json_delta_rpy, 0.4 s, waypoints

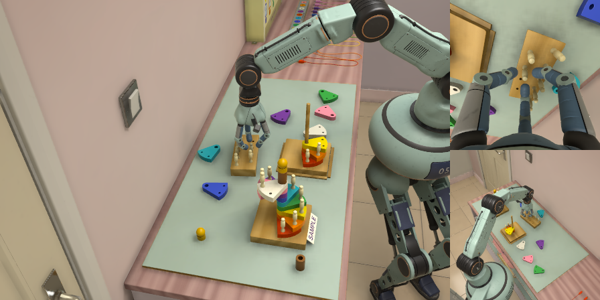R -180 -601 89, 0 0 -100, -63 -77 0, 29, tips 0 -23 147, 19 12 146, -19 11 147. Base. Camera 905 -1017 978, -75 23 -62, 34 94 -7

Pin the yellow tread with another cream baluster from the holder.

{"arm": {"position": {"x": 0.0, "y": 0.2, "z": -17.1}, "thumb": {"thumb_x": 0.0, "thumb_y": -0.3, "thumb_z": 0.1}, "index": {"index_x": 0.1, "index_y": 0.1, "index_z": 0.0}, "middle": {"middle_x": -0.4, "middle_y": 0.1, "middle_z": 0.1}}, "base": {"forward": 0.2, "left": -0.1, "turn_left": 0.0}}
